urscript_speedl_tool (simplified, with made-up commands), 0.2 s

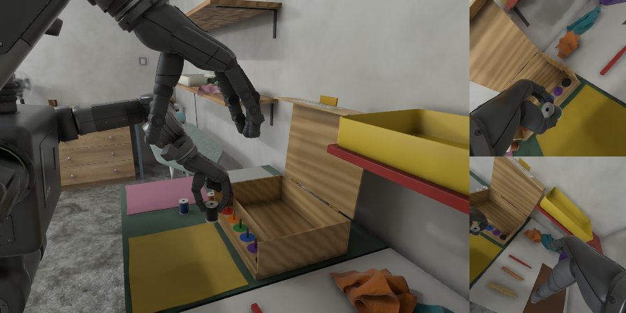R -42 84 353, 0 100 0, 93 0 37, 96, tips 15 -12 123, 21 106 124, 4 106 125, -13 107 122, -28 104 102. L -57 345 640, -1 100 0, -99 -1 -12, 24, tips 16 -25 124, 24 -64 125, 6 -65 125, -10 -43 56, -22 -42 51. Base. Camera 492, 0 32 95, 100 1 0

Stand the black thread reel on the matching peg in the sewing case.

right: speedl(in_tool([-0.002, 0.001, 0.001, 0.00, 0.00, 0.00]), a=5)
right: rq_move(0)
right: set_thumb([0.000, 0.000, 0.000])
right: set_index([0.000, 0.000, 0.000])
right: set_middle([0.000, 0.000, 0.000])
right: set_ring([0.000, 0.000, 0.000])
right: set_little([0.000, 0.000, 0.000])
left: speedl(in_tool([0.065, -0.134, 0.010, 0.03, 0.01, -0.20]), a=5)
left: rq_move(230)
left: set_thumb([0.000, 0.000, 0.000])
left: set_index([0.000, 0.000, 0.000])
left: set_middle([0.000, 0.000, 0.000])
left: set_ring([0.000, 0.000, 0.000])
left: set_little([0.000, 0.000, 0.000])
set_base([0.000, 0.000, 0.00])
